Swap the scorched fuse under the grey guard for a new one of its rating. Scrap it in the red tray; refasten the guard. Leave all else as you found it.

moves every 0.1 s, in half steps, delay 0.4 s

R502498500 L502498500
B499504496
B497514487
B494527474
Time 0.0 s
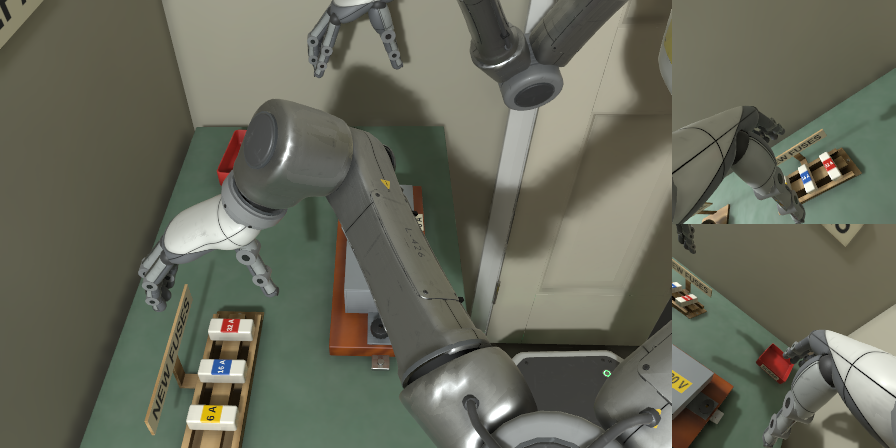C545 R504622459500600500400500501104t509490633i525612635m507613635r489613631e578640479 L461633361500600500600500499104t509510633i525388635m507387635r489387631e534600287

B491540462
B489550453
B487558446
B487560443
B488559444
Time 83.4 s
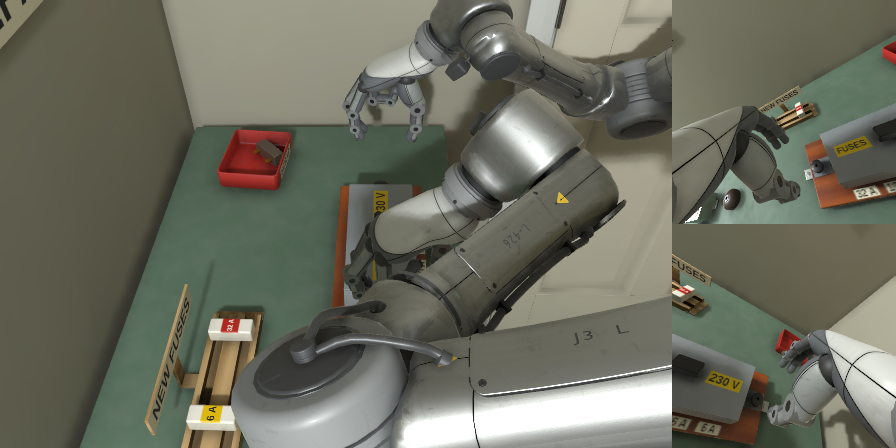C545 R514637438500600500404500528061t512512634i526589636m507589635r489543571e612634447 L514637364499600501598501518061t512488634i526411635m507411635r489457571e498583291

hold
hold
L504498497
hold
hold
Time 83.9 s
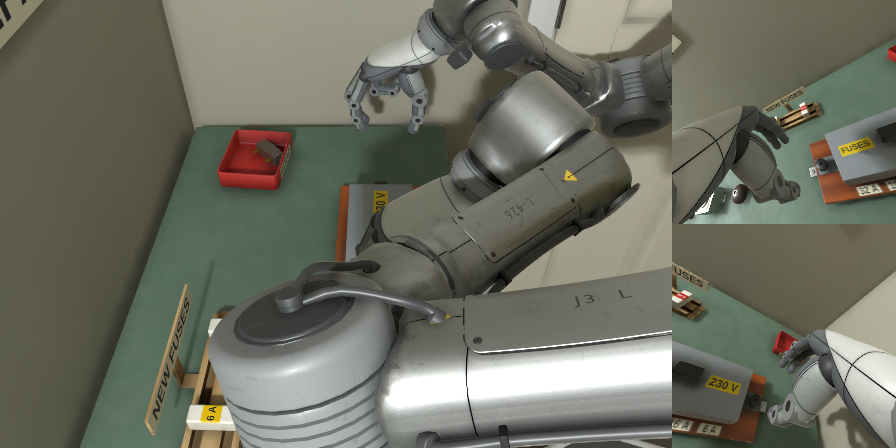C545 R514634438500600500404500529061t512512634i526589636m507589635r489543571e609633447 L515634363500600500598500520061t512488634i526411635m507411635r489457571e496575293

hold
hold
hold
hold
hold
hold
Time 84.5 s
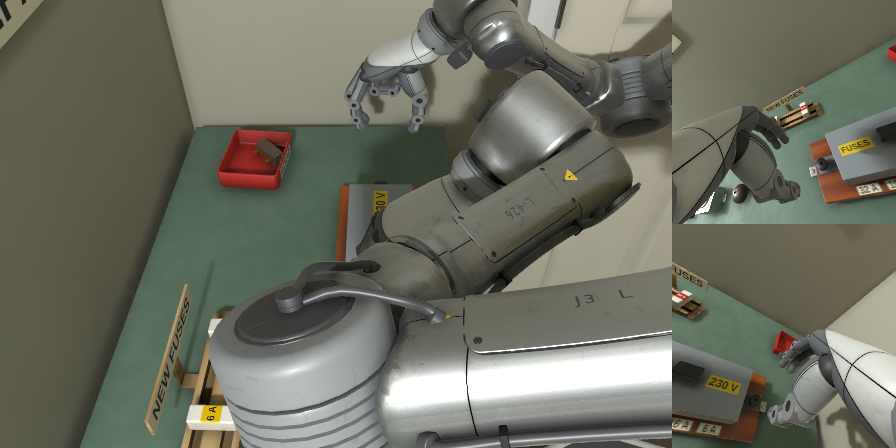C545 R514634438500600500404500529061t512512634i526589636m507589635r489543571e609633447 L515634363500600500598500520061t512488634i526411635m507411635r489457571e496575293

hold
hold
hold
hold
hold
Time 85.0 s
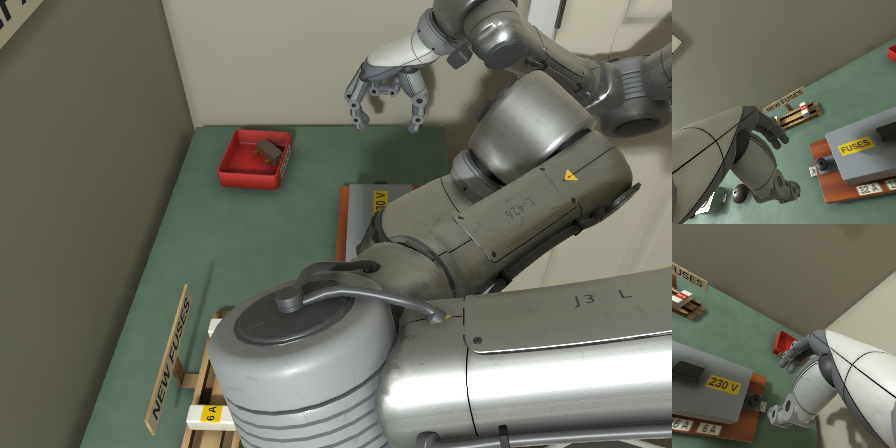C545 R514634438500600500404500529061t512512634i526589636m507589635r489543571e609633447 L515634363500600500598500520061t512488634i526411635m507411635r489457571e496575293

done
